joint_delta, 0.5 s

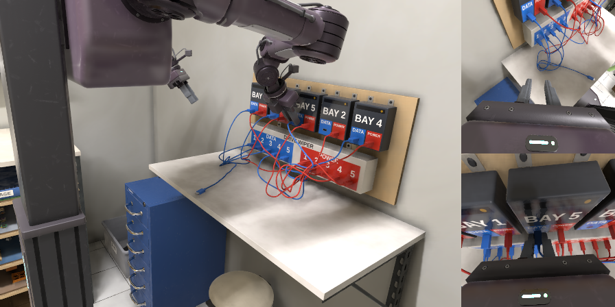R joints 76 14 -89 81 -61 -49 142, 622 6 218, 66 -1 -75, 0 -100 1, 15. L joints 67 97 -84 114 -39 14 64, 450 357 240, 44 -44 -79, -70 -71 0, 26. Torso joints 861. Base. Camera -198 -738 453, 58 75 -31, 80 -59 5

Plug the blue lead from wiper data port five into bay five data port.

R503494493473532509474485 L500495500494498501500500 B500500500
